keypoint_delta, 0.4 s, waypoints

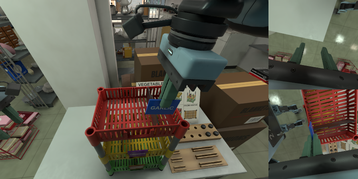R 68 170 166, -11 99 0, -9 -1 100, 3. L -383 305 180, 0 100 -1, 9 -1 -100, 45. Base. Head -7 40. Camera 658, 0 64 77, 100 0 0

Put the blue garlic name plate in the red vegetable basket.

R452525481489498503490499494 L500500500
